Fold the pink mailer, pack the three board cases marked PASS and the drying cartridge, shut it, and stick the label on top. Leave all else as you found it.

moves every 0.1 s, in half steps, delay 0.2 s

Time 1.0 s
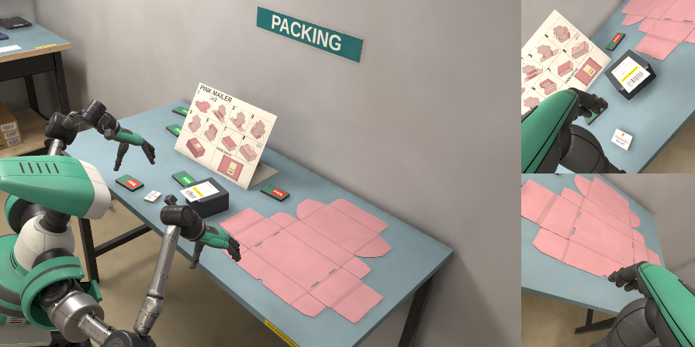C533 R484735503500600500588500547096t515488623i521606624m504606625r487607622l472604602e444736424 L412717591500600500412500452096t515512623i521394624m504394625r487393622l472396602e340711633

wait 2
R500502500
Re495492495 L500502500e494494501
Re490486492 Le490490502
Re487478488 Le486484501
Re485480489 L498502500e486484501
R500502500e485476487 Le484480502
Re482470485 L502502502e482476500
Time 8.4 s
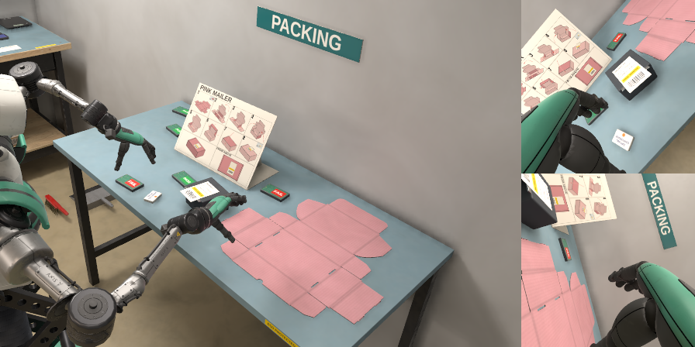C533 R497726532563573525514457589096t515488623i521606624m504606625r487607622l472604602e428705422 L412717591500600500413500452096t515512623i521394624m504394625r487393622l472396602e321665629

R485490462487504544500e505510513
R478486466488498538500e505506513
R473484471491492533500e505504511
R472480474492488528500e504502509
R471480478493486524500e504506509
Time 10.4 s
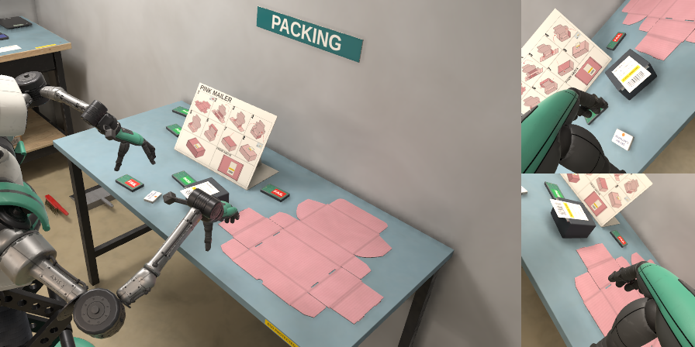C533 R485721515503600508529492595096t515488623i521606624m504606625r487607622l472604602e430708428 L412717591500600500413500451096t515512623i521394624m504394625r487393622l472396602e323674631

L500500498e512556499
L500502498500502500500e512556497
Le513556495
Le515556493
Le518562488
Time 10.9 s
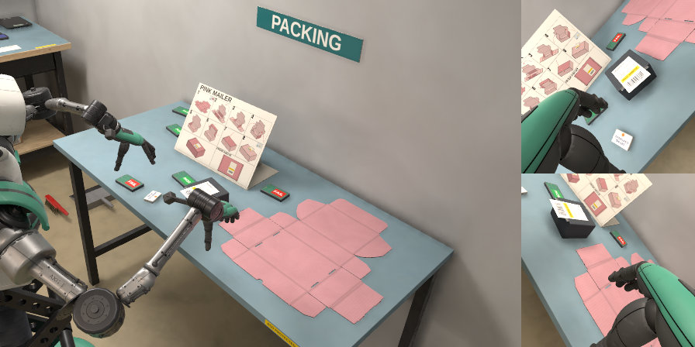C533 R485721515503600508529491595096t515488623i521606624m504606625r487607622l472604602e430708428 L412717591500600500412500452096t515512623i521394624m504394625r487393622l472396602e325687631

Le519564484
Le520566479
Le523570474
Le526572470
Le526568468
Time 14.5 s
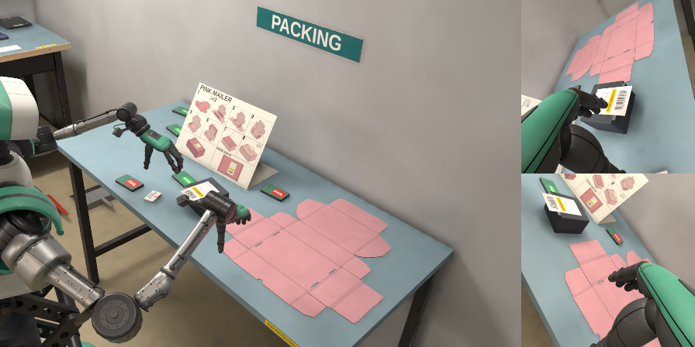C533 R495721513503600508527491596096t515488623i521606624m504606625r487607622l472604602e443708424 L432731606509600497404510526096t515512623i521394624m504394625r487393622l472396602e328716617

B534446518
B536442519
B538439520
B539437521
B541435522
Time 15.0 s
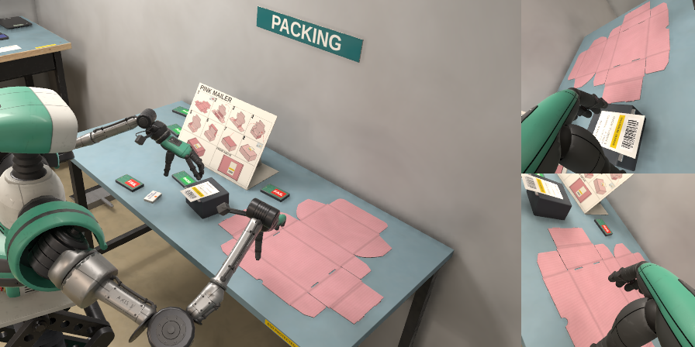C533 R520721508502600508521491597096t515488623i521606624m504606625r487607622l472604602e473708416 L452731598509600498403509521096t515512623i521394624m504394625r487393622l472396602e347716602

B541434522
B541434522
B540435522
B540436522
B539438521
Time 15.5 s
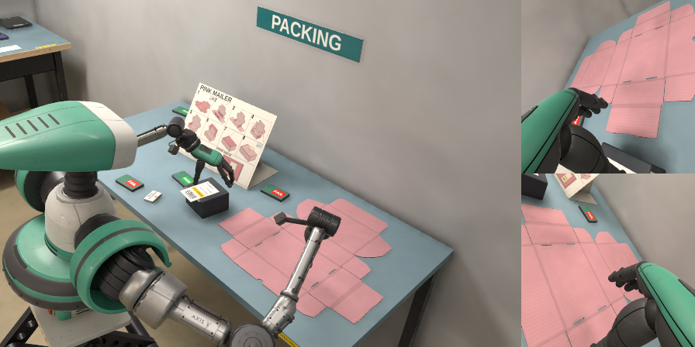C533 R553721503501600508514491599096t515488623i521606624m504606625r487607622l472604602e513708408 L478731588509600499401509513096t515512623i521394624m504394625r487393622l472396602e374716584

B537441519
B534445518
B531449517
B528454516
B525459514
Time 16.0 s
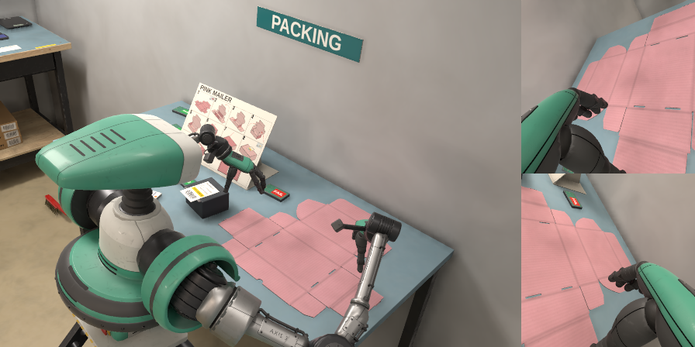C533 R585721502501600509507491599096t515488623i521606624m504606625r487607622l472604602e551708404 L504731581509600499401509506096t515512623i521394624m504394625r487393622l472396602e399716570

B522465512
B518471509
B513478507
B509485505
B505492503
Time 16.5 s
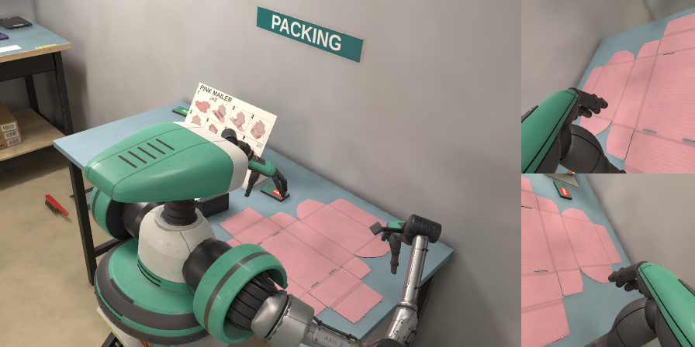C533 R605722502500600509502491600096t515488623i521606624m504606625r487607622l472604602e576708403 L521731577509600500400509502096t515512623i521394624m504394625r487393622l472396602e416716561

R494496501
hold
hold
hold
hold
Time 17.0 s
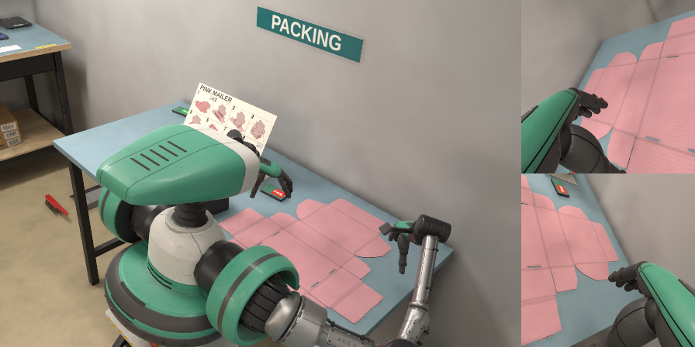C533 R609721502500600509501491600096t515488623i521606624m504606625r487607622l472604602e581708403 L523731576509600500400509501096t515512623i521394624m504394625r487393622l472396602e420716560

hold
Li499500500m500508500r500502501
Li497500500m500530494r500525500l501510505
Li495500500m501553474r501555484l504540505
Li495500500m502551453r502559458l507562483
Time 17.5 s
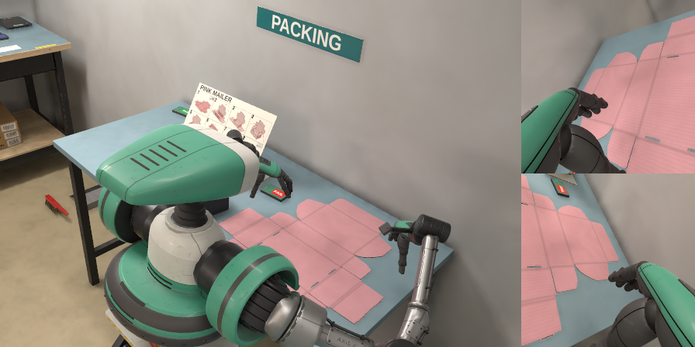C533 R609721502500600509501491600096t515488623i521606624m504606625r487607622l472604602e581708403 L524731576509600500400509501096t515512623i521394624m504396625r487393622l472396602e420716560

Lm502529458r502537446l506551456
Lm501509476r501512463l503523457
Lm500501492r501501485l500502474
Lr501500496l500500494
Lm500500499r500500498l501500498
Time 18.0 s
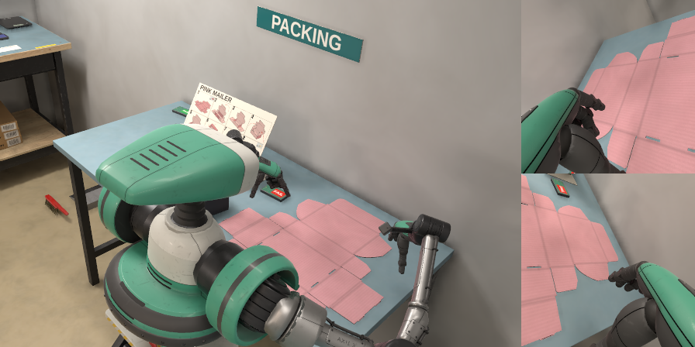C533 R609721502500600509501491600096t515488623i521606624m504606625r487607622l472604602e581708403 L523731576509600500400509501072t515512623i515395624m506456577r490460570l479462569e420716560

Lr500500499l501500498
Ri499500500m500490500r500497501
Ri497500500m500466493r500476499l501488505
Ri495500500m501445471r501442481l505457504
Ri495500500m502452457r502441455l507438480
Rm502474462r503463450l505451456
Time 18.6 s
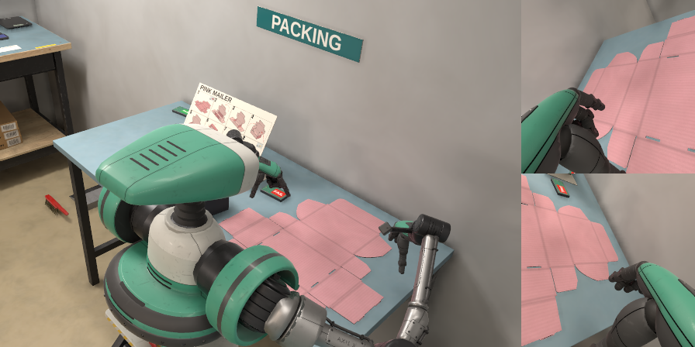C533 R609721502500600509501491600096t515488623i520606624m504592624r487599623l472602604e581708403 L523731576509600500400509501072t515512623i515395624m506456574r490460566l479461560e420716560

Rm501492480l503479459
Rm500498493r501499489l501498478
Rm500500495l500501492
Rm500500496r500500498
R498502502500498500500t500502501i500492502r500501496l500500497 L500502502500502500500t500498501i500508502
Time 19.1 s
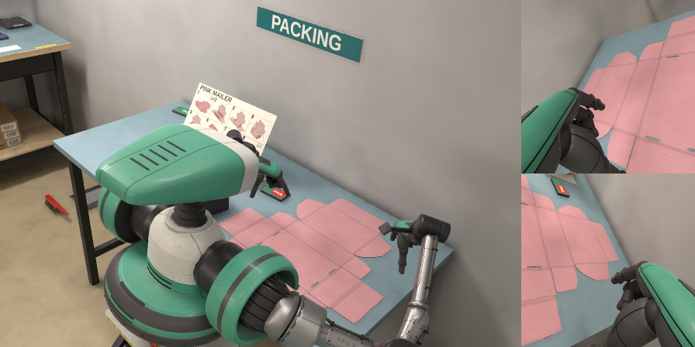C533 R609721502500600509501491600072t515488623i515605624m506543578r490540570l479538564e581708403 L523731576509600500400509501072t515512623i515395624m506456574r490460566l479461560e420716560

R494522518502486500500t500507502i500487502 L505514513500514498500t500493502i500513502
R489546535502470502500t500512501i500484497 L512532528500528498500t500488501i500516497
R486564548502462502500t500513501i500488494 L516544537500536498500t500487501i500512494
R487566552502460502500i500490487 L519546541500540498500i500510487
R487564550504460501500i501489486 L519544541499540496500i501511486
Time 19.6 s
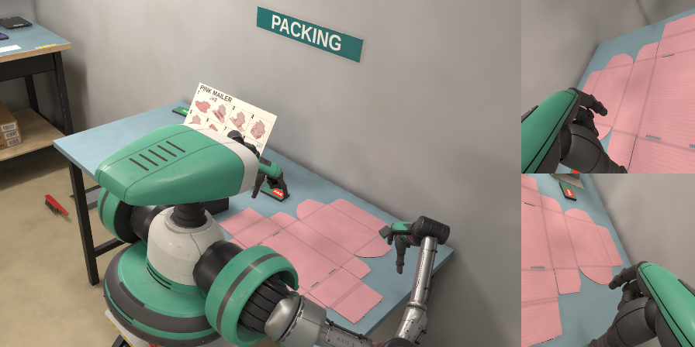C533 R607725505499600509491491599059t515494624i515592625m506543574r490541566l479539560e581710406 L524734579510600499401510510059t515506625i515408625m506456574r490460566l479461560e422717560

R484562549504460501500t500501497i501490489 L517544539499540496500t500498497i501510489
R484564549504460501500t500505493i501497495 L516544537501538496500t500495492i501503495
R485564551504460499500t500510485i500498499 L516544537502538498500t500490485i500502499
R487564550504460501500t500511484 L519544539502540498500t500489484
R488560548504462501500t501510488 L516542537502538498500t501491490i500501500
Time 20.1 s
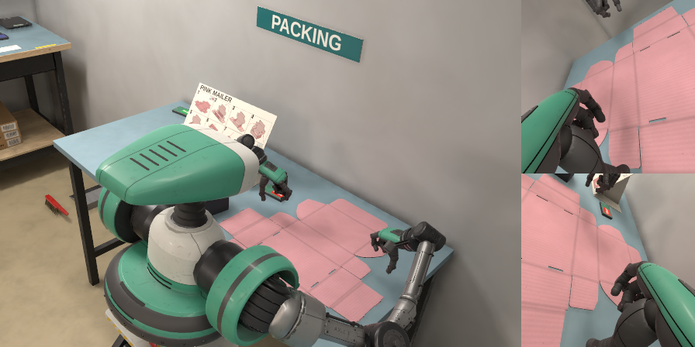C533 R603742518494599511458488590039t515505623i516575608m506543574r490541566l479539559e579716422 L529745588511599494410512542038t515494623i516425608m506456574r490460566l479461560e436718560

R491542533502474500500t500502502i501495498m500500499r500500499 L511528524502526498500t500497502i501505498m500500499r500500499l500500499
Rt500498501i500500499m501500500r499500500 L505512511t500502501i500500499m501500500r499500500
R498500500500498498500t500502498m501500500 Lt500500498i500501500m501500500r499500500
Rt500508494i500496499m500500498r500500499l500501499 L498498498t500494496i500504499m500500499r500500499l500499499
R500498498t501513495i502490497m500500497r500500497l501500497 Lt501488496i502511497m500500497r501500497l501500497
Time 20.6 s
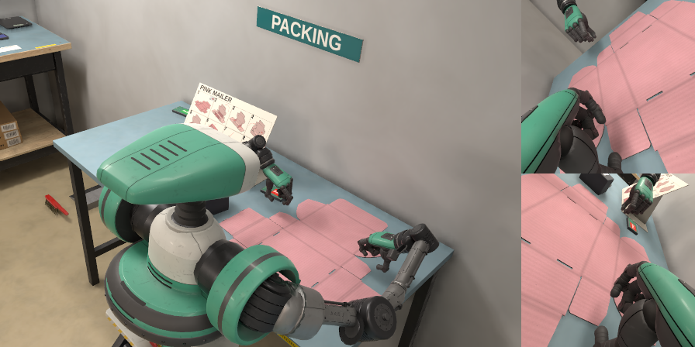C533 R601754528491599511436486576027t516516611i517572607m506543574r490541566l479539559e576715438 L532754595511599491424514564026t516483611i517428607m506456574r490460566l479461559e452713561

Rt500499499i499502501m499500501r501500500l500500501 Lt500500499i499497501m499500501r500500501l500500501
Rt500496501i499506502r500500501l500500501 Lt500503499i499493502
Rt500494501r500500502 L498500500t500505500m500500502r500500502l500500502
hold
hold
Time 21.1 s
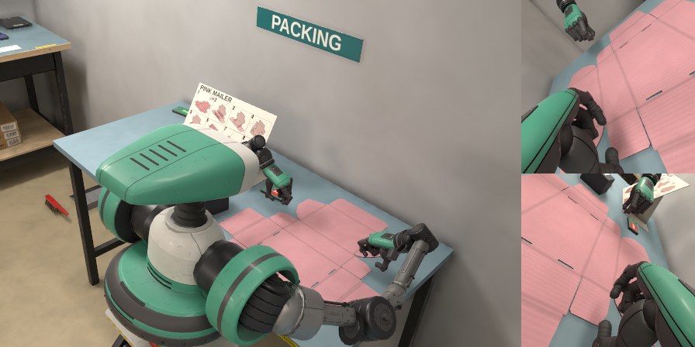C533 R600754527491599510436486576021t516522606i517572607m506543574r490540565l479539559e576715438 L532754595510599491424514564022t516479607i517428607m506456574r490460566l479461559e452713561

hold
R493530504 L502530498
R486558509 L503560495
R486566509 L503570495
R493550506 L504552499
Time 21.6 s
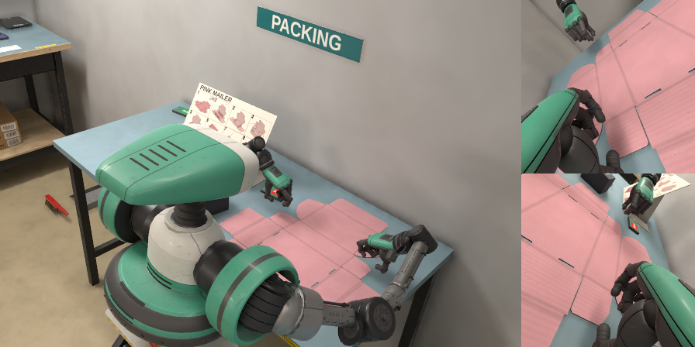C533 R599757528491599510436486576025t517519606i516574608m506543575r490540566l478539559e576716438 L532757595510599491424514564025t516481606i516425608m506456574r490460566l479461560e452714560

R498536500 L502536500
R498526500 L500524498
R500512500 L498512498
L500506500
hold
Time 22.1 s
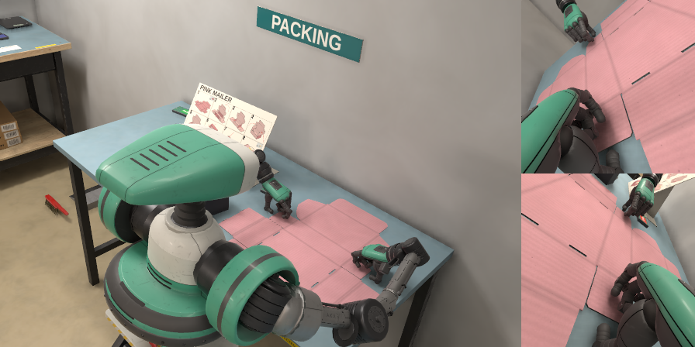C533 R598767529491599510436486576025t517519606i516574608m506543575r490540566l478539559e573720440 L533768595511599491424514564025t516481606i516425608m506456574r490460566l479461560e455717558

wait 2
R493504508t500499501 L507506494
R487506515 L512506489
R484506520 L515506484
R487504515 L513504487
R492496510 L510496490t501501501
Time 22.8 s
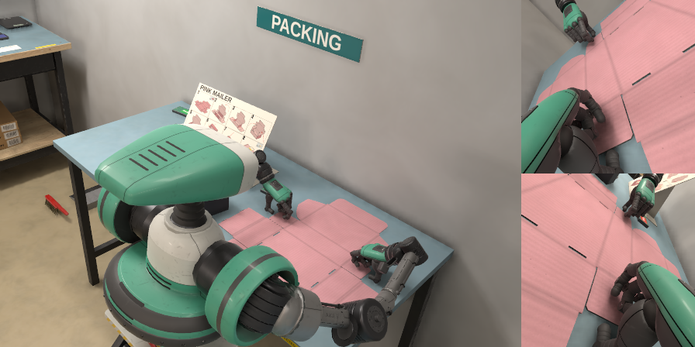C533 R597767530491599510436487576025t516519606i516574608m506543575r490540566l478539559e573720440 L534768594510599492424513564025t516481606i516425608m506456574r490460566l479461560e455717558

R493486506t501500501 L507486494t501500501
R493478506 L507478494
R493470504t501502499 L507470492
R491466506 L508466490t500497498
R488464511t500504498 L510464488
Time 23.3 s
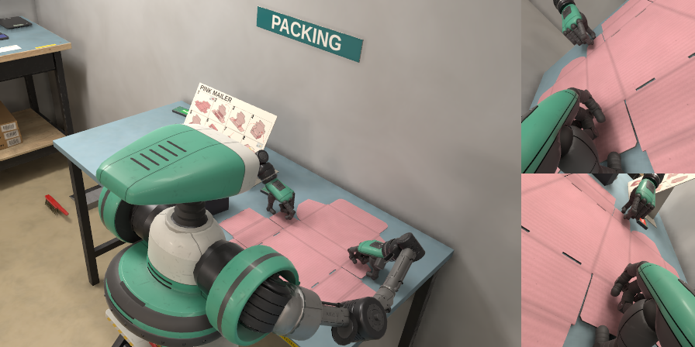C533 R596766532491599510436487576027t517517608i516574608m506543575r490540566l478539559e573720441 L535766592510599492424513564027t517483608i516425608m506456574r490460566l479461560e455717558

R485464516t501504498e507488503 L515464484t501496498
R483466516t501505497e507488503 L516466482t501495498
R491478506t500506497 L520480479
R503492495 L521492477t502495498
R513502487 L523502474e503502497
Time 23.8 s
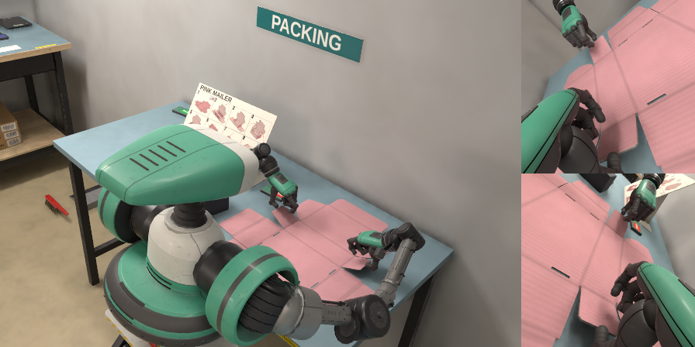C533 R594757533492599510436487576027t517517607i516574608m506543575r490540566l478539559e574717441 L537758590510599492424513563027t517483607i516425608m506456574r490460566l479461560e454716559

R513502487 L525504474
R502494498t500501500 L527498475
R487486513 L527486474
R475480524 L528482471
R473482526t501500500 L528486471t500499500
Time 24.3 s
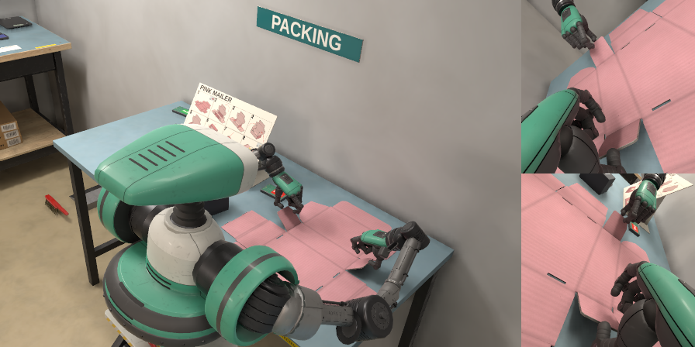C533 R596755531492599511436486576023t517521605i516574608m506543575r490540566l478539559e575716439 L541755586510599492424513563024t518480605i516425608m506456574r490460566l479461560e455716559

R474488528t501499501 L530492471
R472492529 L528494471t500501501
R470496529t501498501 L528498471
R472500529503500503500 L528502471496500499500t499502502
R477502524513500512500t501498502 L525502476487500488500t499503502
